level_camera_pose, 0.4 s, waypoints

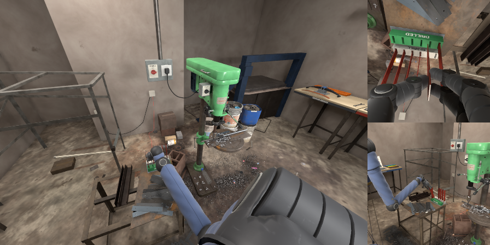R -244 825 796, -27 76 58, -91 0 -43, 0, tips 0 -10 175, 15 9 177, -15 9 177. Base. Head -45 32. Camera 1084, 0 53 85, 100 0 0
R439706449473576558409500457000t500500500i500500500m500500500 B500500500 E500500

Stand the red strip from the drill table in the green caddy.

R434707453474578557407495464000t500526485i500478489m500478489 E501500
